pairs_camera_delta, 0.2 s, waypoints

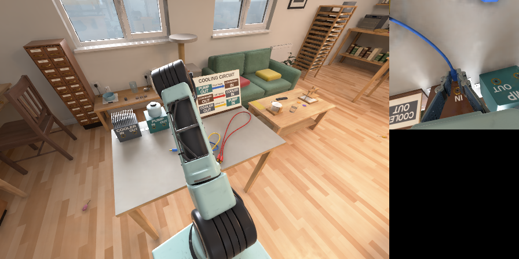R -72 -32 968, -11 52 85, -91 28 -29, 16. Base. Camera 704, 0 -73 -69

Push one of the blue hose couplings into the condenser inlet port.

position x=+0 y=-10 z=+8 rotation rx=+0.0 ry=-0.4 rz=-0.4 grip=-16 | base forward=+0 left=+0 turn_left=+0.0
